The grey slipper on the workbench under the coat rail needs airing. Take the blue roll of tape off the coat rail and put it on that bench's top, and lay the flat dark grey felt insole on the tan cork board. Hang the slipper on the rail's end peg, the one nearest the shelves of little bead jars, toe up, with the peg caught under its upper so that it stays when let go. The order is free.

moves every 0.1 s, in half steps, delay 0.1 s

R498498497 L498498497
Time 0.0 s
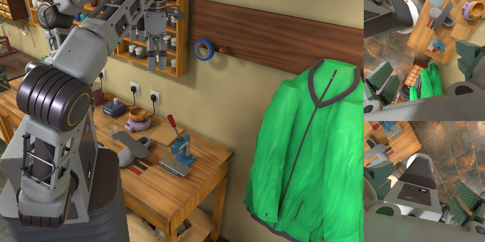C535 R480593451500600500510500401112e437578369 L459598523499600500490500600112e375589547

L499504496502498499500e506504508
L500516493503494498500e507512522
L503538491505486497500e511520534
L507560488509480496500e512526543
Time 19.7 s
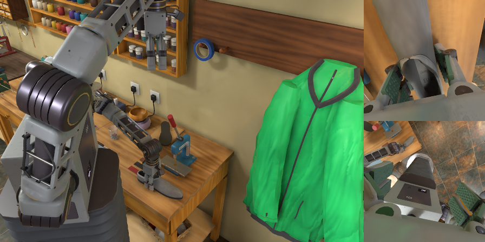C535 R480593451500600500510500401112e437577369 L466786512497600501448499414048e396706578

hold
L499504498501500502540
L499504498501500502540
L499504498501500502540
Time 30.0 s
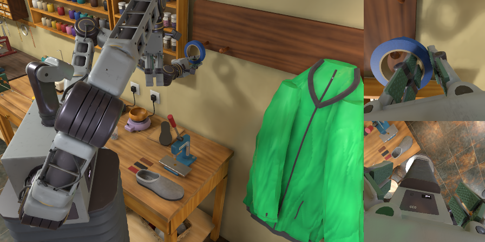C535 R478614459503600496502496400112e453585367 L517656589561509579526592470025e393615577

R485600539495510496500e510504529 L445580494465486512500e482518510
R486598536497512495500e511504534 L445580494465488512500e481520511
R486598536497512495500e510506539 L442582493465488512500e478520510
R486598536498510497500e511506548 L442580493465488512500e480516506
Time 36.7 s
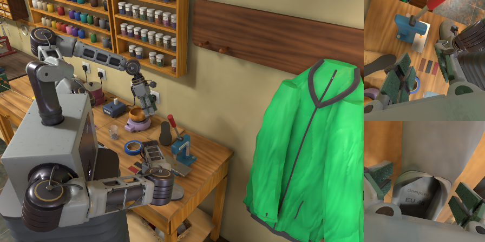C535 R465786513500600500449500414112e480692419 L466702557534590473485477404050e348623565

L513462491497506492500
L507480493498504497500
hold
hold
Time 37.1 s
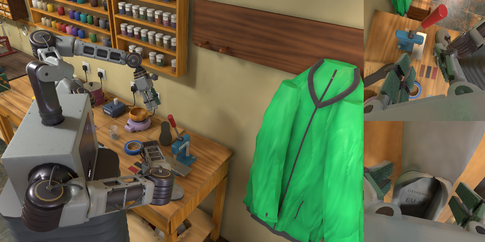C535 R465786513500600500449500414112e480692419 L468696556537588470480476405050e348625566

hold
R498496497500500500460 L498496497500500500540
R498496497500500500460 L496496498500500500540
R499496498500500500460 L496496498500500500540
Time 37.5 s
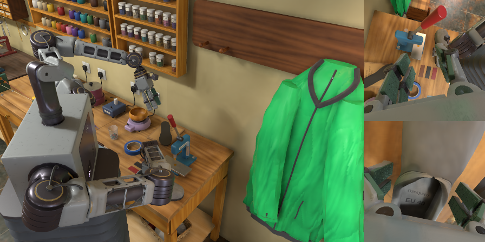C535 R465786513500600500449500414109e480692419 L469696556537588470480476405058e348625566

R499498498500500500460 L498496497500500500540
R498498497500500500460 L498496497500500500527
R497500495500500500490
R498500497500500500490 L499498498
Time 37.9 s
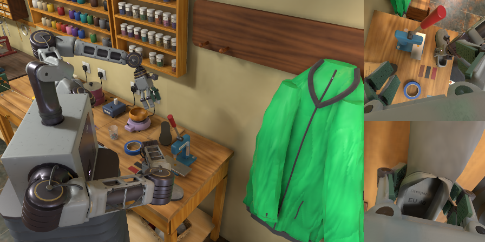C535 R465786513500600500449500414073e480692419 L468695556537588470480476405112e348625566

R498500497500500500490
R498500497500500500490
R498500497500500500490
R498496497500500500490
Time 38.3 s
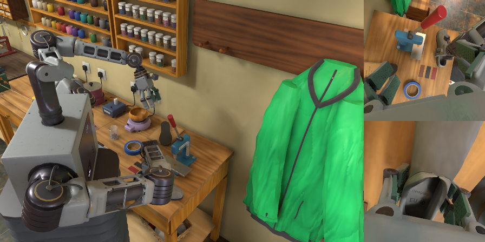C535 R465786513501600500449500414063e480692419 L469696556537588470480476405112e348625566

R499488498501500502490
R499472498501500502490
R499454498502498499490
R502440499505494497490
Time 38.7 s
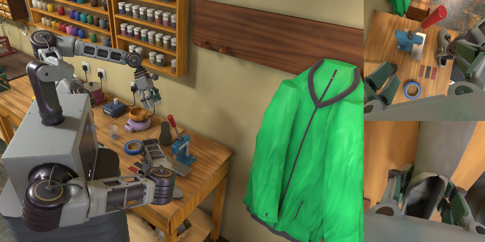C535 R465781513500600501449500414054e481689418 L469696556537588470480476405112e348626566

R508434497508490494500
R512436497513486491500
R515444497518482488500
R518448498521478485500
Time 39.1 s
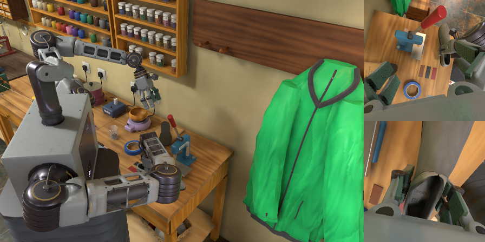C535 R468769513506599511459512410049e487681412 L468696556537588470480476405112e348625566

R519450496523476484495
R519452496523474484500
R518452498523474484500
R519450499525474483500
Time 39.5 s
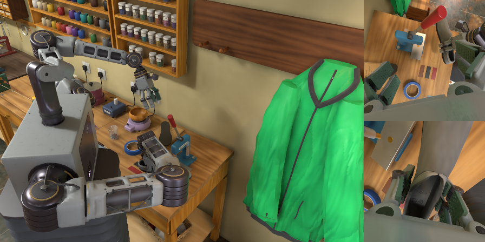C535 R472759512513595529479532408048e493674402 L469696556537588470480476405112e348626566

R521450498525476483500
R519452496524476486500
R518452498524474486500
R518452498523476484500
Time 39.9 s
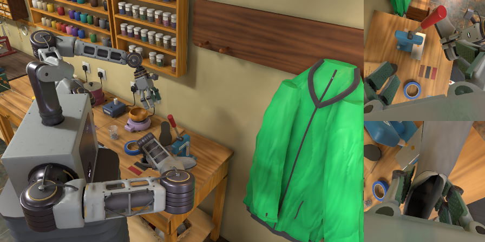C535 R476750512516587546498547412048e495671394 L469696556537588470480476405112e348626566

R519450496525476483500
R519450496526474485500
R519452496525474483500
R518452498523476484500
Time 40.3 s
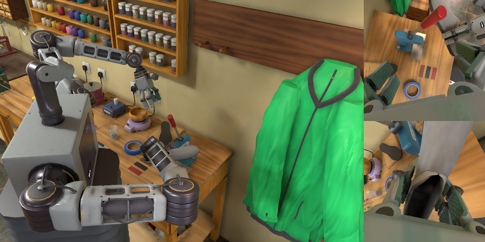C535 R481739512515573566523563426048e498667380 L469696556537588470480476405112e348626566

R518450498524476486500
R518450498526474485500
R517450496525474483500
R517450496525476483500
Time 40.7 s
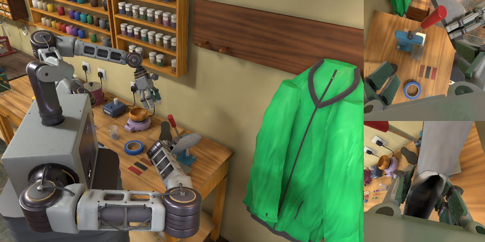C535 R485729512509559581543571444048e498665370 L469696556537588470480476405112e348626566

R519450496526476485500
R519452496524474486500
R517452496523474484500
R517450496523476484500
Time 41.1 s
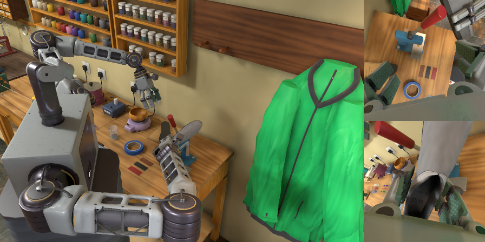C535 R489720512499545589558573464048e498663365 L469696556537588470480476405112e348626566

R517450496526476485500
R517450496526474485500e498474497 L499492496501500497500
R518448498525474483500e500466507 L503486491499502496500e502510506
R516444499525476483500e499466513 L510472483500506493500e502516511
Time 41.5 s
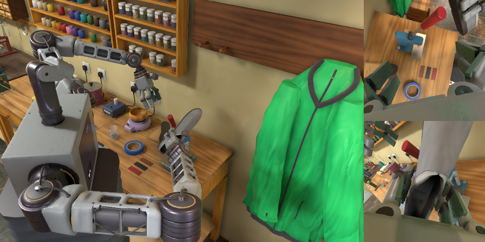C535 R494708511484526595573568493048e497656362 L469694555538587469479476405112e347626566

R515452497523476484500e500480514 L520458472498508487500
R518444498526476485500e501482519 L532436461496512481500
R517448496523474484500e500474529 L539422451496516476500
R516448499523474484500e500484529 L545414445495518475500
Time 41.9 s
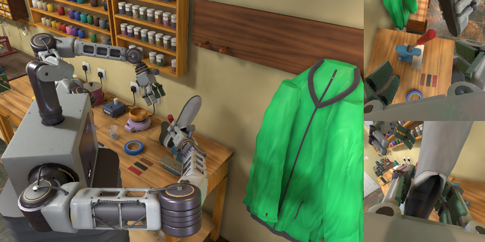C535 R497699511471514595579560515048e497652364 L474685549544582465470477408112e347629568

R518446498525476483500e503496532 L547410444494518473500
R516446499526476485500 L549410445494518473500
R517446496524476486500e502496542 L549408445495518472500
R517450496523474484500e501494550 L548408443495518472500
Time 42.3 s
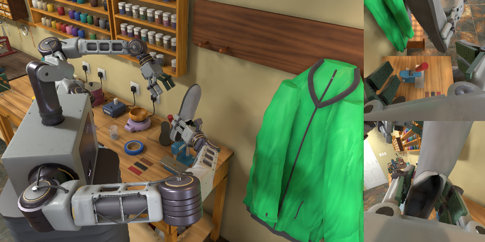C535 R501688511455502589580545540048e497650369 L485666538554571455454481414112e353636574

R517448496525476483500e501500550 L547408444492518471500
R515446497526476485500e499508549 L547416444494518473500
R515446497524476486500e498506557 L545430445496516476500
R515450497524476486500e493502565 L543452449495512482500
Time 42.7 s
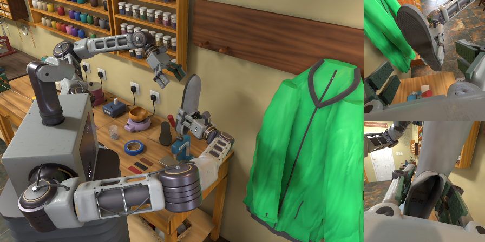C535 R506676511437492577574524563048e497649381 L497647525560557444438489422112e370644584

R514454495521478485500e493506565 L542478452495508486500
R509464496517484489500e495514549 L540502456497504492500
R505474497511490495500e496514537 L538518457
R501484497508494497500 L535524459
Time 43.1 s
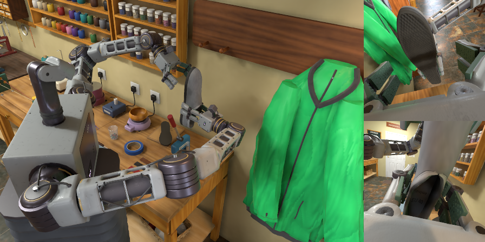C535 R509669511426489567566510574048e496649390 L506646516561553441435491425112e385651589

R499490496 L528524464
L521520471
L514514481
L507506488
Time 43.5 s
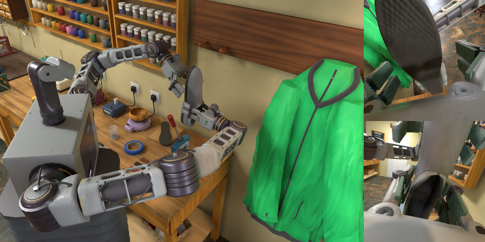C535 R509669511426489566565508575048e496650391 L512651510561552441435491425112e394657590

L501500494
hold
hold
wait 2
L497496495502500499460
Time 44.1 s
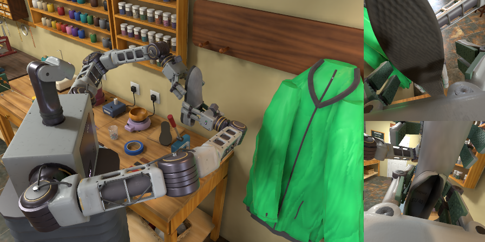C535 R509668511426489566565508575048e496649391 L512652510561552441435491425112e395658590

L497496495502500499460
L496496498500500500460
L496496498500500500467
hold
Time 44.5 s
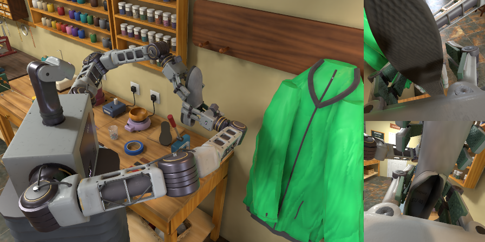C535 R509669511426489566565508575048e496650391 L512652510562552441435492425066e395658590

hold
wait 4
L496498498
hold
hold
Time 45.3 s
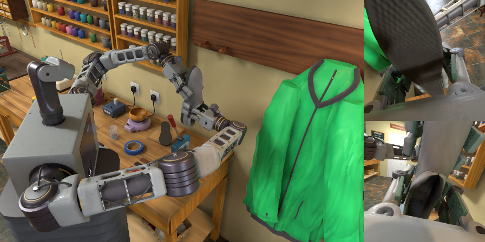C535 R509669511426489566565508575048e496650391 L512652510562552441435492425063e395658590

L497498495
hold
R495496496500500500540
R495496496500500500540
R498496497500500500540
R498498497500500500540
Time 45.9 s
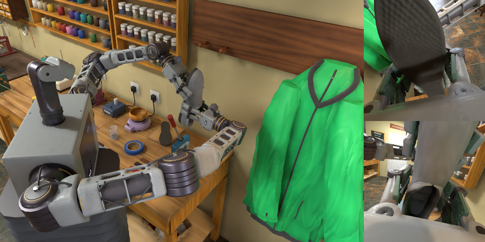C535 R509668511426489566565508575066e496649391 L512652509561552441435492425064e395658590

R495498496500500500537
hold
R498496497
hold
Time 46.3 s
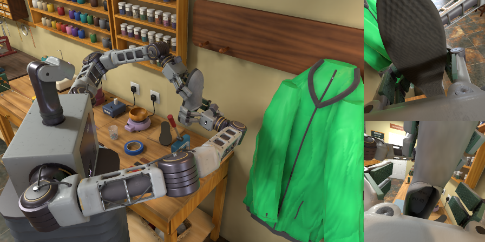C535 R509668511426489566565508575112e496649391 L512652509562552441435492425065e395658590

hold
R503498491
R510498483
R524500474
R534502465
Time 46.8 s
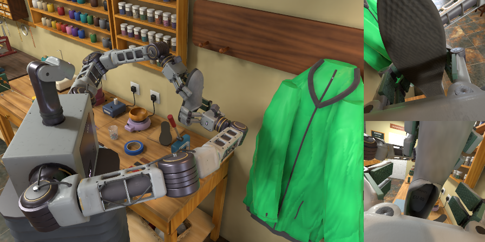C535 R511669510426489566565509575112e496650391 L512652510562552441435492425065e395658590

R544504455
R550506449
R547506451
R539504459
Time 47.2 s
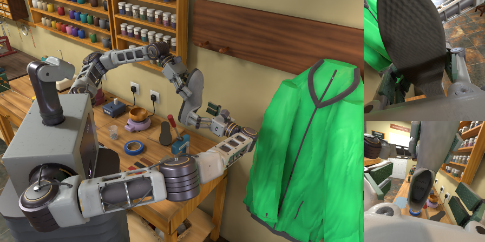C535 R522670500426489566565508575112e496653389 L512652509562552441435492425065e395658590

R527502469
R515500480
R505498487
L496496498
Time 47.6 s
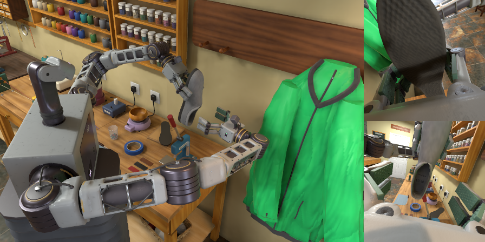C535 R528671495426489566565508575112e497655389 L512652509562552441435492425065e395658590

hold
R496496498
hold
R497496495
R499498488 L495492506499496498500
R504498478 L493488514501490497500
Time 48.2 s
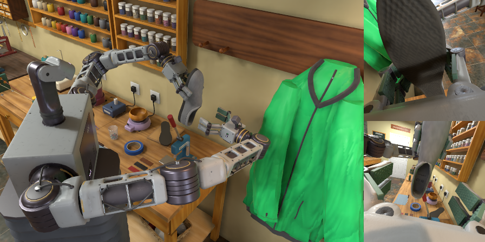C535 R528671494426489566565508575112e497656389 L512652510562552441435492425065e394657590

R512500460 L490480531501482497500
R520502445 L486472546502476496500
R523504438 L483466560503468493500
R522504439 L483464567503464493500e430456480
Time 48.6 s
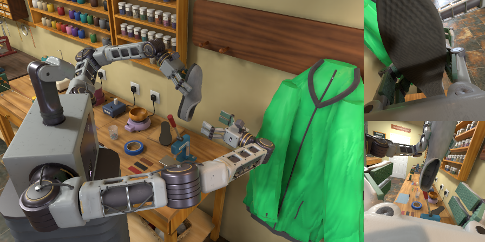C535 R531672487426489566565508575112e497656386 L511649517569551449444493417065e385651589

R518502452 L482462573503462493500e435460476
R512500468 L484462572503462493500e444462475
R504498485 L487464569503460493500e453460474
R498498494 L491468564503462493500
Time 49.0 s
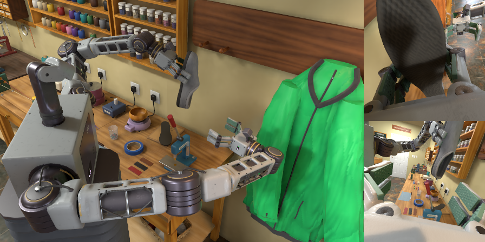C535 R536673477426489566566508575112e498657382 L508641534584548475472497404065e366639582

L495468559503462493500
L498470554504460495500
L501470550504460495500
L501472548503462493500
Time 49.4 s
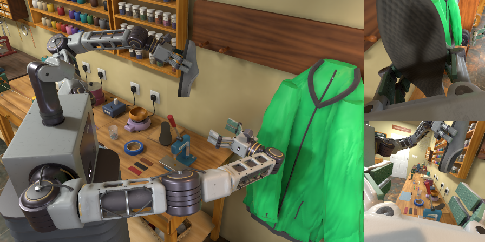C535 R536673477426489566565508575112e498657382 L508635548590544501501500400065e362629576

L502472549503462493500
L501472550503462493500
L502470552503460493500
L501470550503460493500
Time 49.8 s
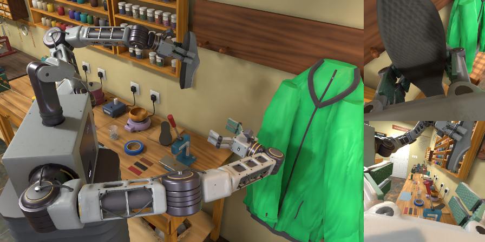C535 R536673477426489566565508575112e498657382 L509630559588540528530501404065e363620573

L501472548504462492500
L501472548504462492500
L499472549503462493500
L499472549503462493500
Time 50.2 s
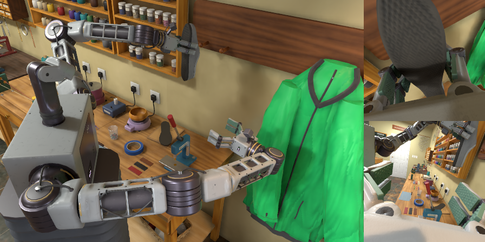C535 R536673477426489566565508575112e498657382 L510624570578535553556501417065e370611569

L500474546503464493500
L500476539503470493500
L499480527502478496500
R495496496 L497486514502486499500e529486497
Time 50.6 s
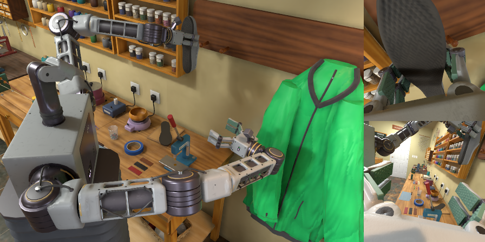C535 R536673477426489566565508575112e498657382 L511620580565531569573499432065e375605566

L496490505502492499500e522496504
hold
hold
hold
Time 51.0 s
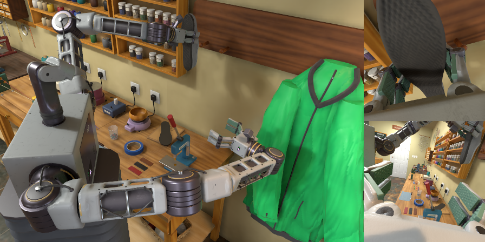C535 R536673477426489566565508575112e498657381 L511619582560530574578499437065e378604566

hold
hold
hold
R495496496
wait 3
L501496502
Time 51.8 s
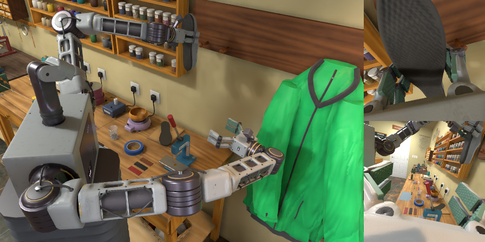C535 R536673477426489566565508575112e498657381 L511619582560530574578499437065e378604566

L507496510
R495498496 L516496520
L522498529
L528498534502500499500
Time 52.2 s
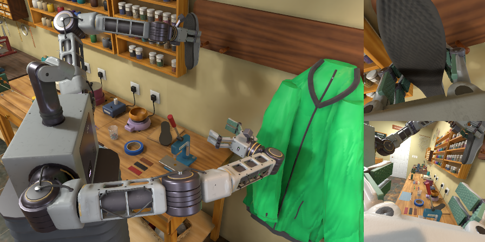C535 R536673477426489566565508575112e498657381 L514619586560530574578499437065e380604567

L530496537
L526496535503500498500
L523500530505500497500
L519506524507502493500
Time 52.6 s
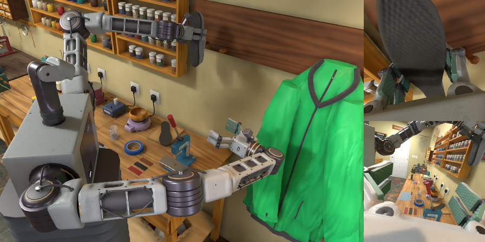C535 R536673477426489566565508575112e498657381 L522620595560528575578500437065e386604568

L512514518510502490500
L506522513514500488500
L503526505517500486500e518508509
L501524502517500486500
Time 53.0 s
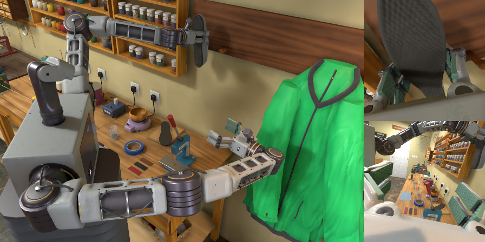C535 R536673477426489566565508575112e498657381 L524625599563516576577499437065e388607571

L501522502517500489500
L501522502515500490500
L501518502512500489500
L502514503507500493500
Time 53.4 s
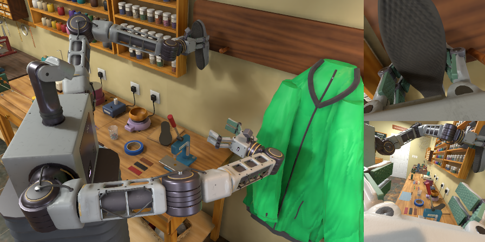C535 R536673477426489566565508575112e498657381 L525629599563503577577499437065e390609573

L501510502505500497500
hold
hold
hold
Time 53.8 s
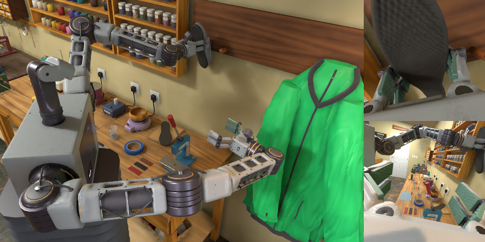C535 R536673477426489566565508575112e498657381 L526631600563499577577499437067e391611574

hold
L498498497500500500540
L498496497500500500540
L498496497500500500540
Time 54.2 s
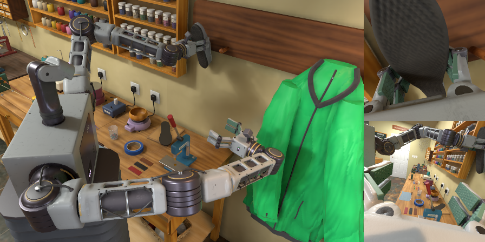C535 R536673477426489566565508575112e498657381 L526631600563499578578500437071e391611574

L496494498500500500535
hold
hold
L497496495
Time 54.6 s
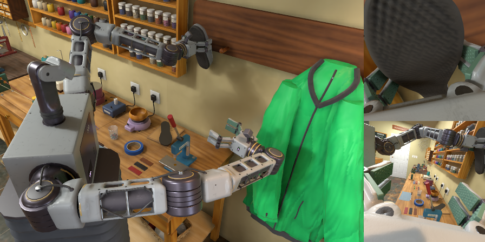C535 R536673477426489566565508575112e498657381 L526631600563499578578500437112e391611574

L494498492
L488500486
L480502477e498496497
L471504469e494496495
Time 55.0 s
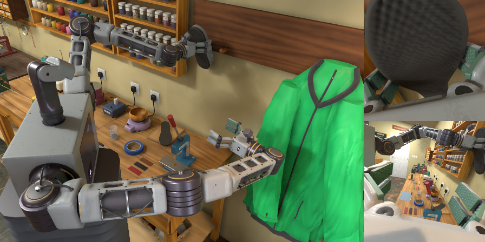C535 R536673477426489566565508575112e498657381 L524632598563499577577499437112e391611574

L463508457e489496495
L458512446e488498496
L452518441e488496496
L450522437e488496496
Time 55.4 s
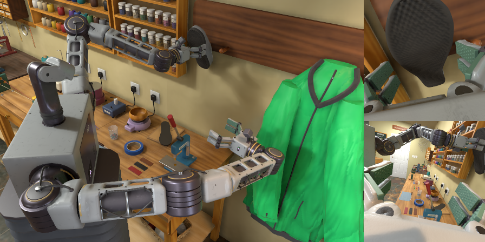C535 R536673477426489566565508575112e498657381 L515636587563499577577499437112e385610573

L450522437e491496497
L454522444e496498498
L465516459e502498499
L476508473e506498501
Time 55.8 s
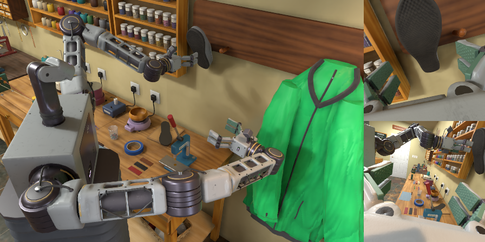C535 R536673477426489566565508575112e498657381 L506640576563499577577500437112e382609571

L487502485e508498502
hold
hold
hold
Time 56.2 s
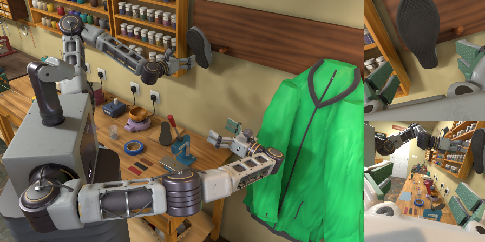C535 R536673477426489566565508575112e498657381 L505641575563499578578499437112e382609571

hold
hold
hold
hold
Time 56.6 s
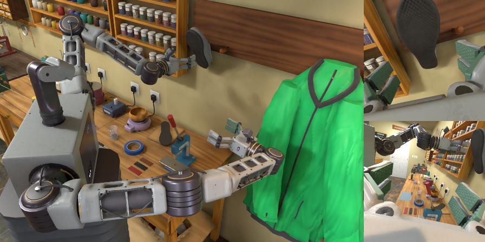C535 R536673477426489566565508575112e498657381 L505641575563499578578500437112e382609571

hold
hold
hold
hold
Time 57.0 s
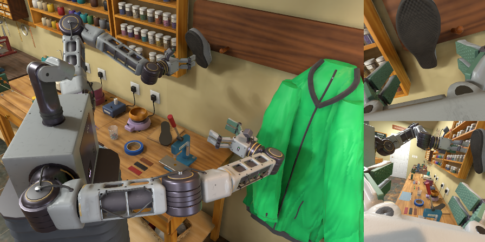C535 R536673477426489566565508575112e498657381 L505641575563499578578500437112e382609571

hold
hold
hold
hold
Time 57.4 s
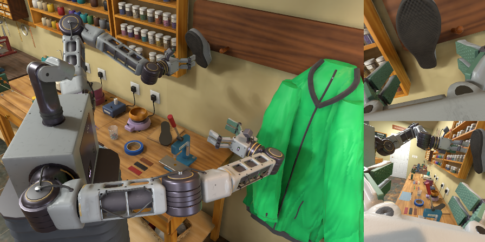C535 R536673477426489566565508575112e498657381 L505641575563499578578500437112e382609571

hold
hold
hold
hold
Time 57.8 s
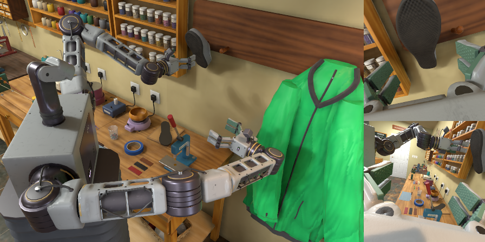C535 R536673477426489566565508575112e498657381 L505641575563499578578500437112e382609571

hold
hold
